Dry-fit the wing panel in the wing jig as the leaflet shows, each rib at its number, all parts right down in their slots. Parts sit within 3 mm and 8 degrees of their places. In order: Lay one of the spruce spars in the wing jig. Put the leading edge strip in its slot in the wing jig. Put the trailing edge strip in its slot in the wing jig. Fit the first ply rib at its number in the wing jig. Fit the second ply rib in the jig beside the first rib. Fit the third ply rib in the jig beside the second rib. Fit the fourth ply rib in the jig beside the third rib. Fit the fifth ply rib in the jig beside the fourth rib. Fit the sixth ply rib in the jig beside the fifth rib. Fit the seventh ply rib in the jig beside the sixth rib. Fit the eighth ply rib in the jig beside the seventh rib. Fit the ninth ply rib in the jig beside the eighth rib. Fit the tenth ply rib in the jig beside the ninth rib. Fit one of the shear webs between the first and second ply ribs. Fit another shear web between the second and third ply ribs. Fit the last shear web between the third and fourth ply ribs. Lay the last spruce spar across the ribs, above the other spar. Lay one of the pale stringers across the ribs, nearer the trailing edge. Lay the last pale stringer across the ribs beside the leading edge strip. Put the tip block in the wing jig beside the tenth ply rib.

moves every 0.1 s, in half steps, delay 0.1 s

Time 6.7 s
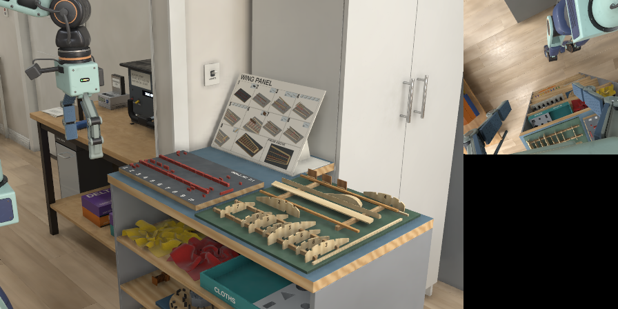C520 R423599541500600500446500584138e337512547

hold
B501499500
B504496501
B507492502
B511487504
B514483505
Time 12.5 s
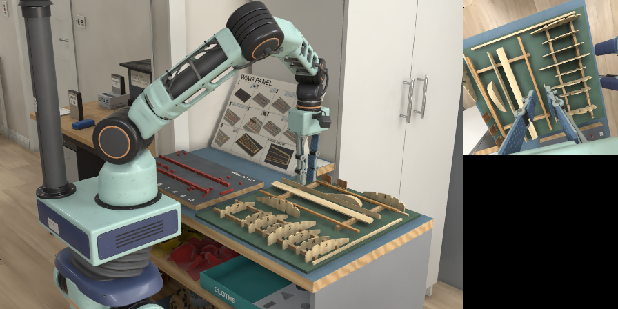C520 R550646620500600498423499436025e514542548

R501502507501498498500
hold
hold
R501498498
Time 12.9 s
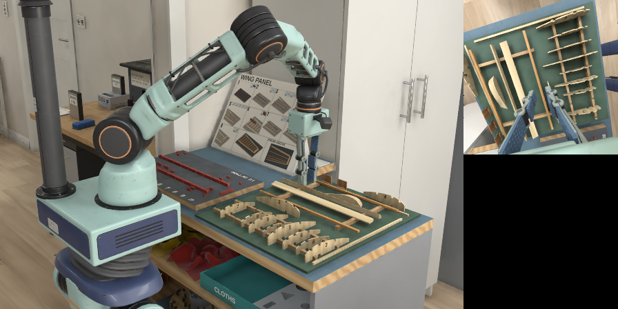C520 R551646621501600499424500435025e514543549

hold
hold
R501512503500500500496
R501524503
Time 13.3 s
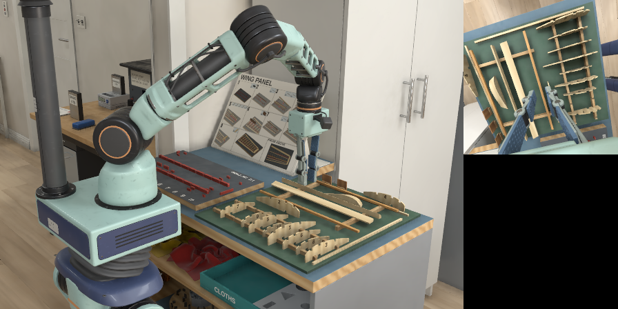C520 R551646621501600499424500435025e514543549

R500540504502498501500
R499552506
R502558505
R501556507502500501500
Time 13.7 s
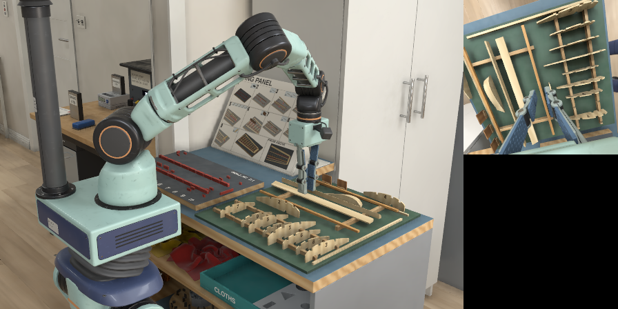C520 R551658622500600500425500434021e518549550

R501548503
R500538500500500500500e508514510
R498528499
R499516502
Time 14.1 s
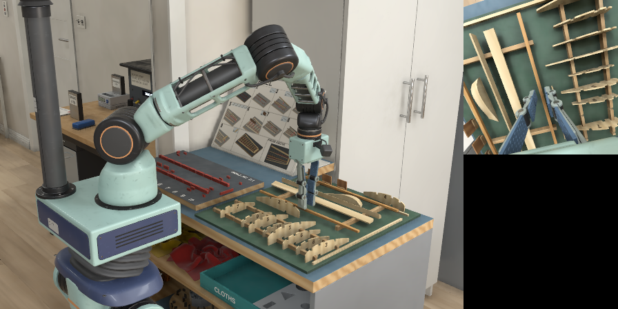C520 R551666623500600500425500434021e521553552

R501508498
hold
hold
R500498500500500500479
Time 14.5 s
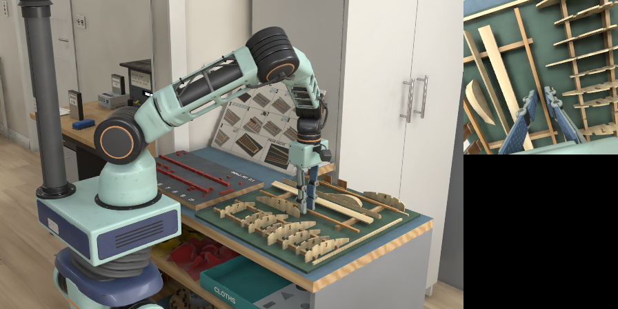C520 R551668623500600500425500434021e521554552

hold
R500500500
hold
hold
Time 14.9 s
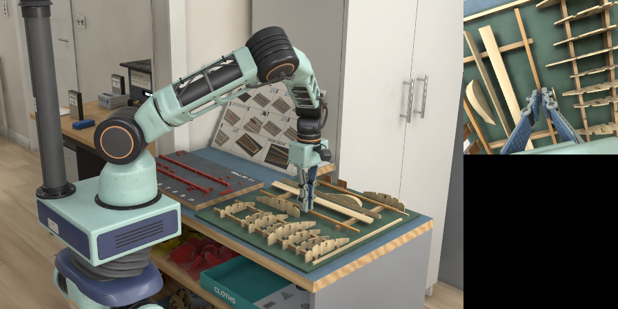C520 R551668623500600500425500434007e521554552

hold
R500498500
R500490500
R500480500
R500468500
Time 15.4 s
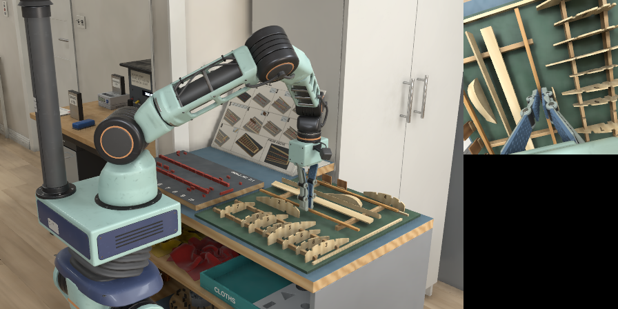C520 R551664623500600500425500434007e520552552

R500460500
R499466502
R500480500
R500492500
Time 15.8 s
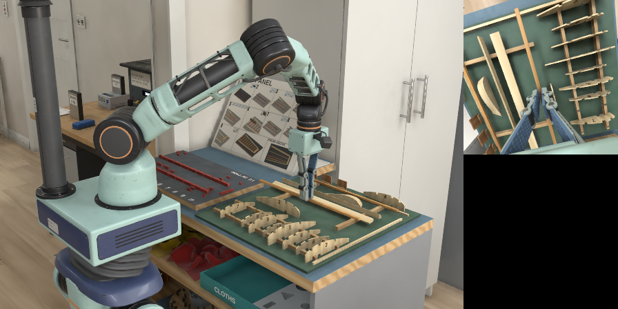C520 R551658623500600500425500434007e519549551

hold
hold
hold
R494490504
R483478512
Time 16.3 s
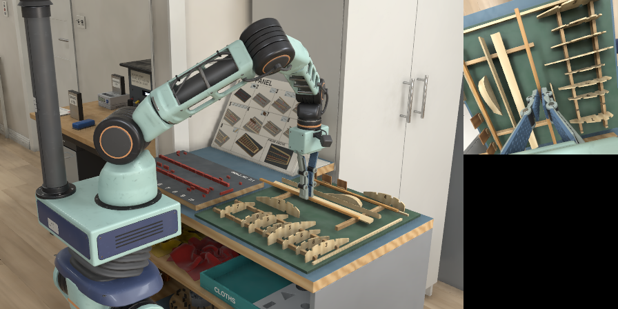C520 R551658623500600500425500434007e518549551

R460476530
R435482547
R422488557e483474543
R418492560
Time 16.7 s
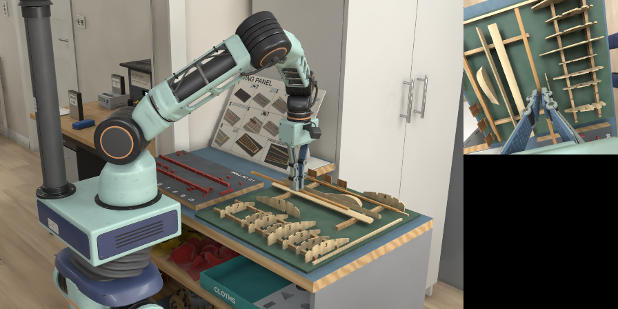C520 R538653632500600500425500434007e515544557

R418498560
R418500560
R418500560
R421500559
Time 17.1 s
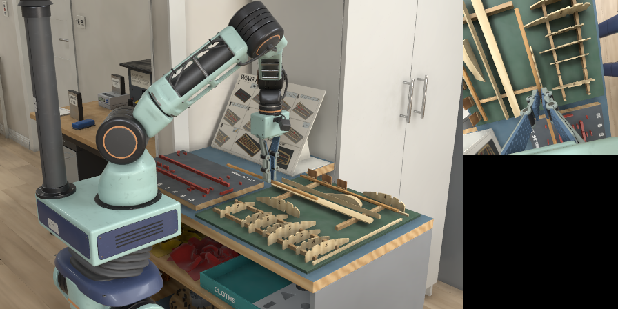C520 R522653644500600500425500434007e512542568

R421500559e483494556
R417500561e479494561
R418500560
R418500560e491516555
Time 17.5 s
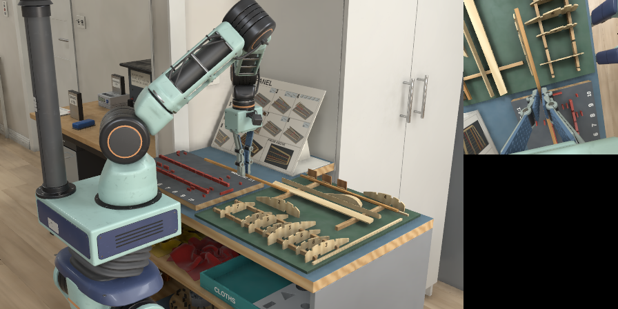C520 R504653657500600500425500434007e508541582

R418500560e496526553
R423500558e491522555
R432500548e498530548
R442500540e524560535
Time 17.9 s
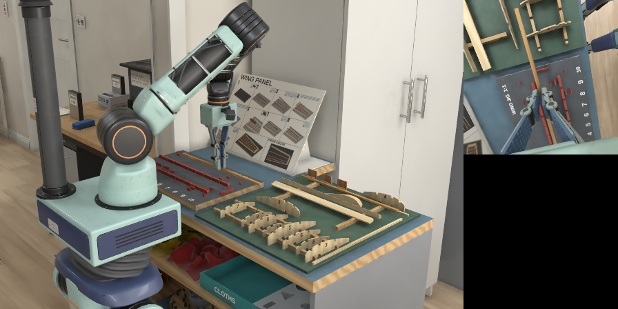C520 R486653670500600499425499434007e507547594

R452500533502498501500e551604528
R460502530e562650528
R478502521e549654522
R494500508e524592511
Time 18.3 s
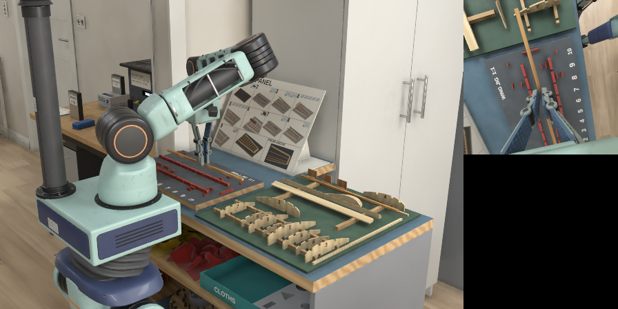C520 R476653677499600500425499434007e518575600

Re505528502
R500500500
hold
R500500500500502500500
